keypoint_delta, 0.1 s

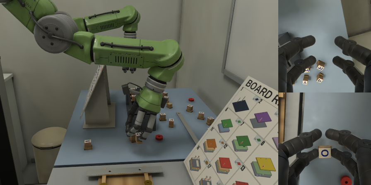R -8 369 625, -36 93 -8, -21 0 98, 4, tips 18 -11 145, 18 9 144, -18 17 147, -18 -17 147. L -40 305 1127, 0 100 0, 22 0 97, 28, tips 18 22 147, 18 -22 147, -18 -22 146, -18 22 147. Base. Camera 434, 1 36 93, 100 -2 0

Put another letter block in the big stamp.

R494453538519499468499500483t500496501i500506503m500499500r500501500 L500500501500500503498500494t500500500i500500500m500500500r500500500
